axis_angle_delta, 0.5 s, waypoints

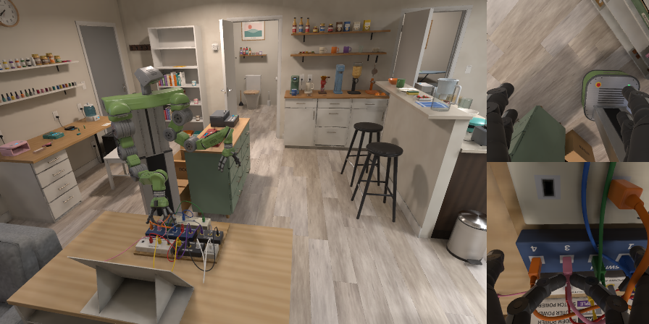R 568 -209 856, 33 -25 -91, 68 74 4, 126, tips 18 -83 142, 18 82 143, -18 9 143, -18 -10 142. L 361 386 941, 0 0 -100, 0 -100 0, 126, tips 18 74 147, 18 -74 147, -18 -74 147, -18 74 147. Base. Camera 1822 -496 1775, -75 51 -43, 58 81 -4

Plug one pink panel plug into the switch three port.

right position: -0.2 0.1 -0.2; rotation: 0.28 0.95 0.12 1.5; gripper: 12.6; thumb: 0.0 0.0 0.0; index: 0.0 0.0 0.0; middle: 0.0 -1.3 -0.7; ring: 0.0 1.5 -0.6
left position: 0.2 0.0 0.0; rotation: 0.37 0.93 0.02 0.1
base: 0.0 0.0 0.0
